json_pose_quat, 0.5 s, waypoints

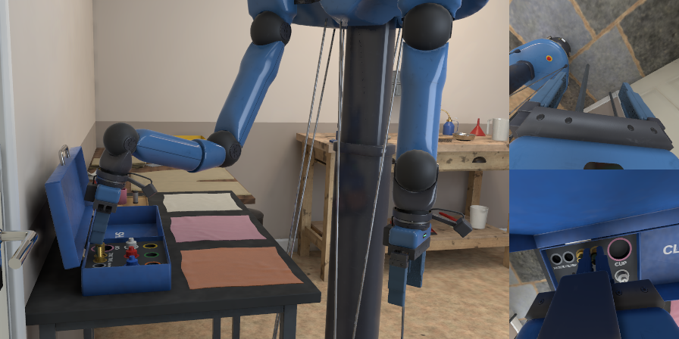R 616 -314 91, 18 -17 -97, -68 -74 0, 11. L 430 320 72, 0 0 -100, 100 0 0, 94. Base. Camera 1352 588 455, -82 -54 -18, -56 83 3
{"right": {"position": [0.616, -0.314, 0.091], "rotation": [0.046, 0.924, -0.361, 0.116], "gripper": 0.011}, "left": {"position": [0.430, 0.320, 0.072], "rotation": [0.000, 0.706, 0.708, 0.000], "gripper": 0.094}, "base": [0.000, 0.000, 0.000]}

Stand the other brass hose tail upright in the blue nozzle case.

{"right": {"position": [0.614, -0.314, 0.088], "rotation": [0.046, 0.924, -0.360, 0.117], "gripper": 0.008}}
